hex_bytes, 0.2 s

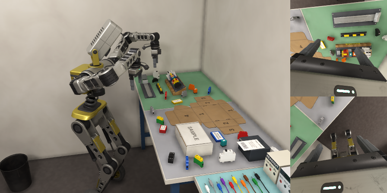R -79 635 1486, 0 100 0, -37 0 -93, 110. L 60 627 1869, 3 100 -4, 15 3 99, 110. Base. Camera 896, -2 44 90, 100 4 0

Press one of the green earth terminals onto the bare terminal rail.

80080080080080080000088689489A8758117D0000800800800
